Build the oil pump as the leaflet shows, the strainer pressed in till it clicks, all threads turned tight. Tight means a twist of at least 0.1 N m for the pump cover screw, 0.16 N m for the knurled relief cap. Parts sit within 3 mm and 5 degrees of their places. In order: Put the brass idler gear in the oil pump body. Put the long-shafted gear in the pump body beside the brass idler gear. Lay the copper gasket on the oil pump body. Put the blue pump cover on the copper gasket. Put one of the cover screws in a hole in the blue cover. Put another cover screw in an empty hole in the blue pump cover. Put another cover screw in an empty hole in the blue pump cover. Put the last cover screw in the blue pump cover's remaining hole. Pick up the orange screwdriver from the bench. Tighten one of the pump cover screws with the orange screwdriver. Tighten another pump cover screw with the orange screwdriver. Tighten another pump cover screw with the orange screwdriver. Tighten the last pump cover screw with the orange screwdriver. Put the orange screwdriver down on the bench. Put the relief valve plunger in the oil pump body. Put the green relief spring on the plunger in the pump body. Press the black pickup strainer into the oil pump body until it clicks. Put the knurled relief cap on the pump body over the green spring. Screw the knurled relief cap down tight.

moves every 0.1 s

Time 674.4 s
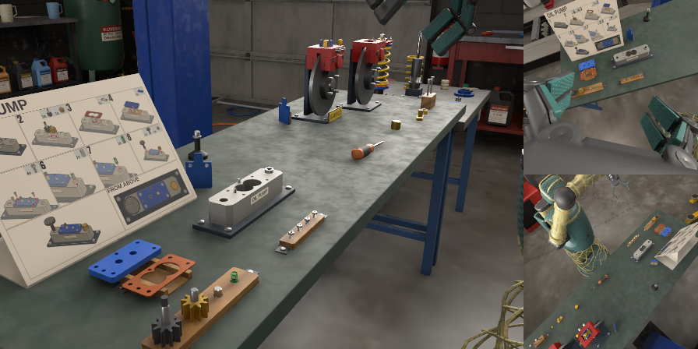C521 R547514424443575532578537551112e606449521

R500500500500500500460
R495506498501497501460
R487515496503492502460
R479524494505488502460e483513499
R474530492506485503460e468525504
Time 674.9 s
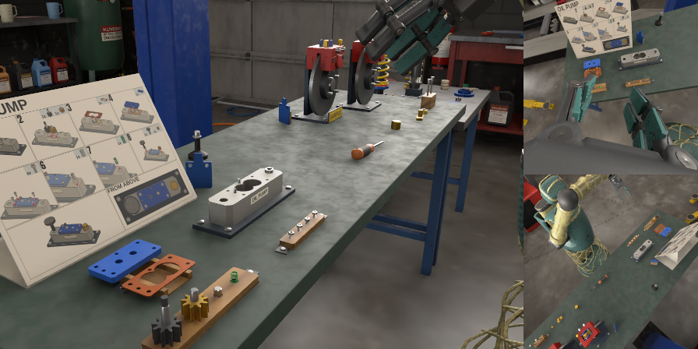C521 R541522422437572528569536562055e603451520

R471532491506483504472e467527505
R470533491506482504500
R471533490507482504500
R472533490507482504500
R470534491506482504500
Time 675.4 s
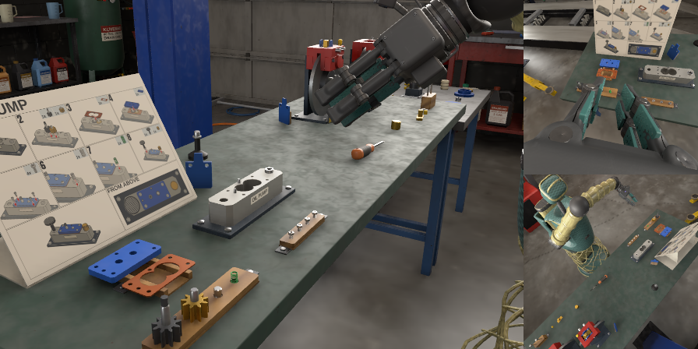C521 R525540416425565514543531585030e590463520

R470533491506482505500
R471533491506482505500
R471533490507482504500
R471532491506482504500
R472531492506483504500e478527508
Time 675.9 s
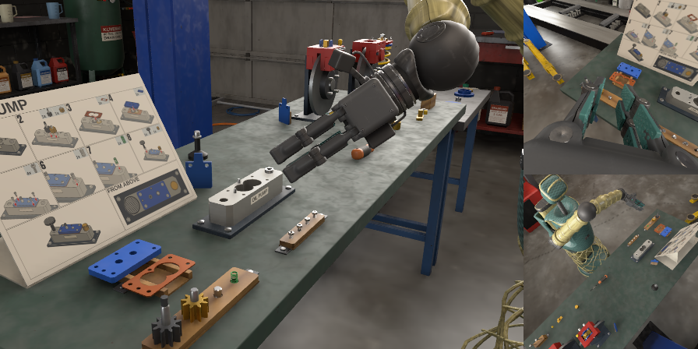C521 R509557411419558496511522597030e581472520

R473531492506483504500e472536513
R472533491506482504500e475534511
R471534491506482504500
R472532491506482504500
R471532491506482504500
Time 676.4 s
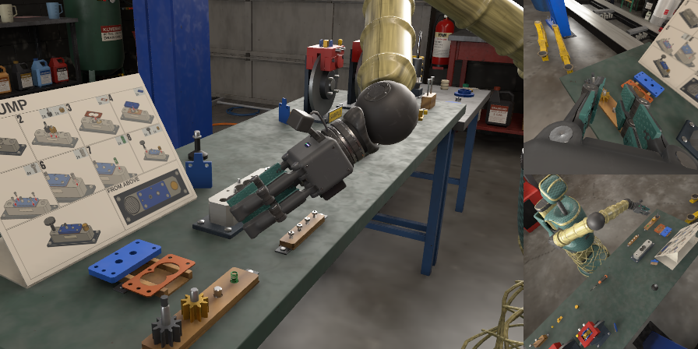C521 R495573406419555479482511598030e569488523

R471533491506482504500
R474530492506484504500
R480523494505487503500e486529508
R487515497503492502500e487528512
R493506500501496501500e493516508
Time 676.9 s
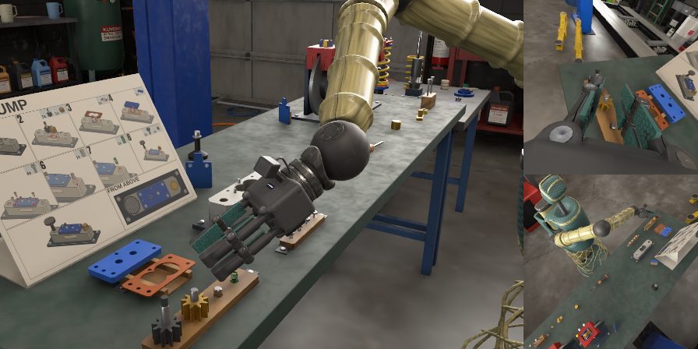C521 R483587403423553464457500590030e562503525

hold
hold
R500500500
R498502498
R495506495499500499500
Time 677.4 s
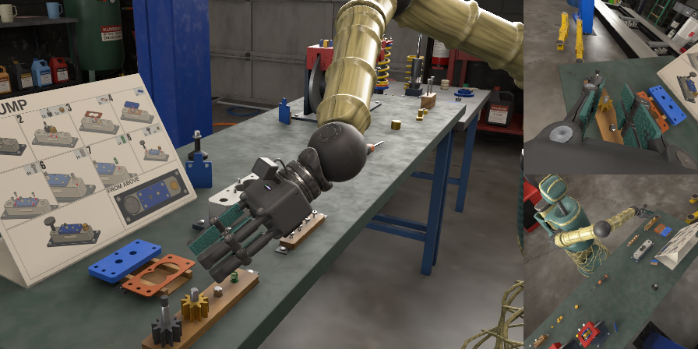C521 R483588402423553463457500590030e562504526

R492510493
R490513493499500500500e493518495
R490512494e491524500
R491511495e491525502
R493508497e494518502
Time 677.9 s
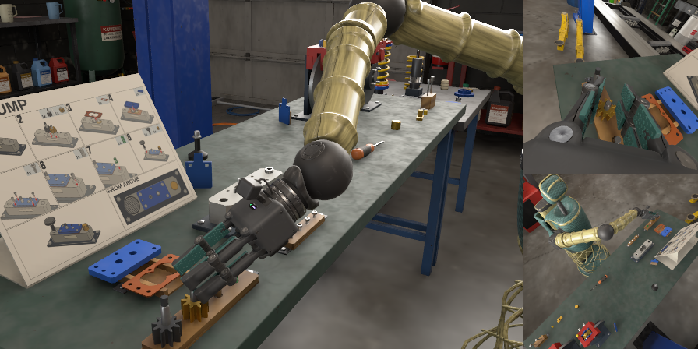C521 R478593399424553463457501590030e558514524

Re497509501
hold
R500500500
R500501500500500500470
hold
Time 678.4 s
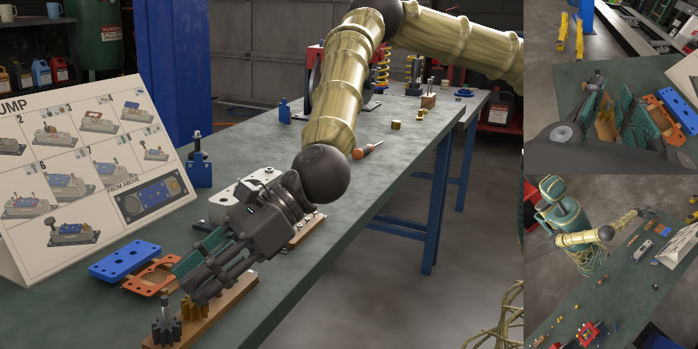C521 R477594398424553463457501590026e557516524

hold
hold
hold
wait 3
R501498500
hold
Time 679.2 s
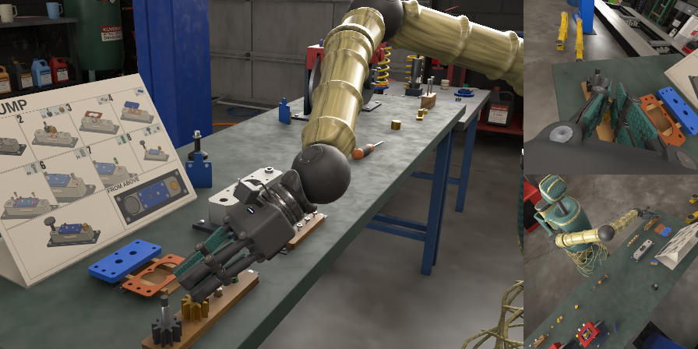C521 R477594398424553463457501590011e557516524

hold
hold
R501496500
R501492500
R500490500
R501489501
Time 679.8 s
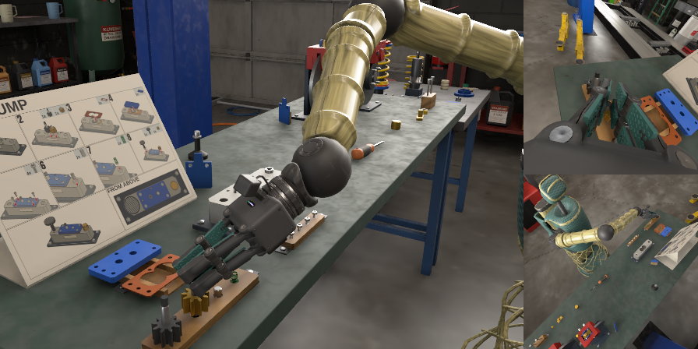C521 R477591398424553463457501590011e558515525

R501487507
R503484515
R505486528
R507490538
R508493546
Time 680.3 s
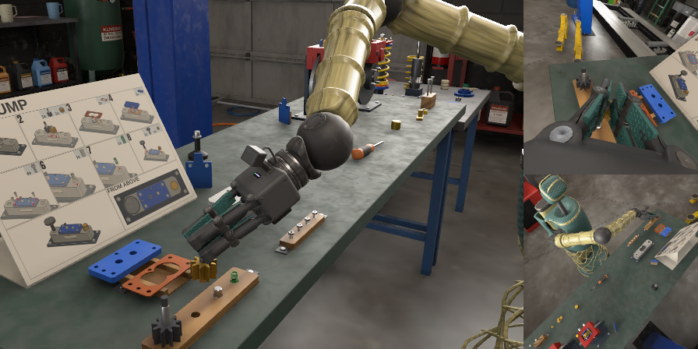C521 R479585409424553463457501590011e560509536

R509494551
R509494553e512487548
R510494553
R510493553
R510493553
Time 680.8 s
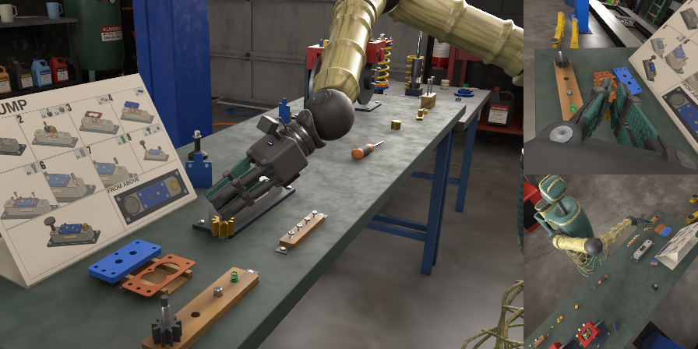C521 R484582440423552463457501590011e566503562

R509493553
R509493552
R510494552
R510494553e527489542
R510493553e529489541
